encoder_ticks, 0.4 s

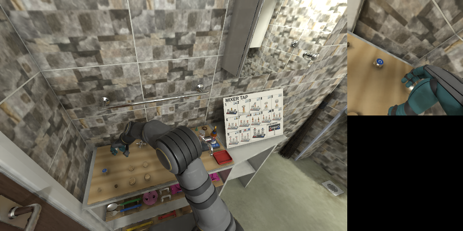R joints -26 32 -1 93 44 31 -68, 503 283 70, 0 0 -100, 50 86 0, 52, tips 13 7 105, 20 71 106, 5 71 105. Torso joints 424. Camera 22 136 667, 75 -21 -63, -27 -96 0
1756,2414,2034,3103,2545,2401,1270,52,13,7,105,20,71,106,5,71,105,424

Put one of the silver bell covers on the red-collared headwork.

1749,2508,1978,2943,2509,2439,1384,52,13,7,105,20,72,106,5,71,105,424
